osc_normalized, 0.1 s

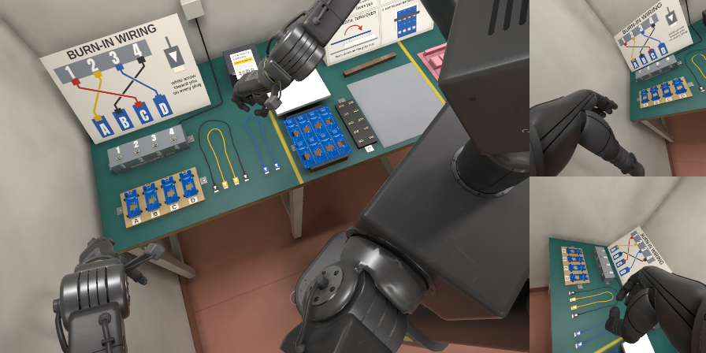R 442 1 1153, -6 10 -99, 97 22 -4, 4, tips 15 27 90, 15 52 91, 5 36 62, -8 33 56, -18 33 50. L 413 386 1156, 0 0 -100, -100 0 0, 81, tips 13 10 103, 18 -89 104, 3 -90 105, -11 -90 102, -24 -88 86. Base. Camera 113 267 1738, 33 -26 -91, -76 -65 -9

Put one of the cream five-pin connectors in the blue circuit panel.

[-0.046, 0.085, -0.037, 0.074, 0.011, 0.063, 0.89, 0.000, 0.000, 0.000, 0.000, 0.000, 0.000, 0.000, 0.000, 0.000, 0.000, 0.000, 0.000, 0.000, 0.000, 0.000, 0.000, 0.000, 0.000, 0.000, 0.000, 0.000, -1.00, 0.000, 0.000, 0.000, 0.000, 0.000, 0.000, 0.000, 0.000, 0.000, 0.000, 0.000, 0.000, 0.000, 0.000, 0.000, 0.000, 0.000, 0.000]
